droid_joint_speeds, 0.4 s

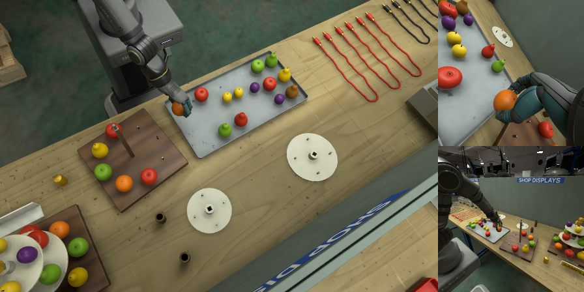R joints 59 22 58 132 -40 4 10, 453 25 107, -1 -1 -100, 94 34 -1, 43, tips 13 11 104, 18 66 105, 3 66 105. Torso joints 579. Base. Camera 890 -145 909, -30 24 -92, 51 86 6

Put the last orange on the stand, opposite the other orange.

[1.14, 0.97, 0.47, -0.13, -0.29, 0.61, -1.06, 0.65, 0.000, 0.000, 0.000, 0.000, 0.000, 0.000, 0.000, 0.000, 0.000, 0.000, 0.000, 0.000, 0.000]
